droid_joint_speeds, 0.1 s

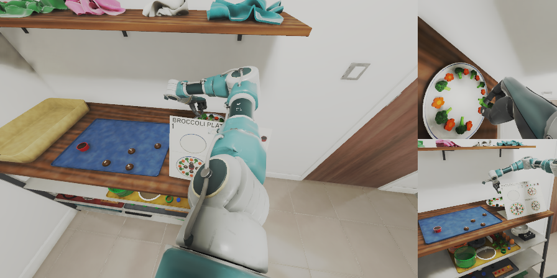R joints 54 93 -73 80 59 -96 88, 264 -684 141, -40 11 -91, -27 -96 0, 0, tips 15 36 124, 16 56 125, 7 45 63, -10 43 56, -22 42 51. Torso joints 781. Base. Head -76 48. Camera 70 -84 641, 16 -65 -75, -97 -24 0

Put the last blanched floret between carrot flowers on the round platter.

[0.00, 0.21, -0.65, 0.01, 0.56, 0.25, 0.74, 1.00, 0.000, 0.000, 0.000, 0.000, 0.000, 0.000, 0.000, 0.000, 0.000, 0.000, 0.000, 0.000, 0.000, 0.000, 0.000, -0.006, 0.000, 0.000, 0.00, 0.00, 0.00]
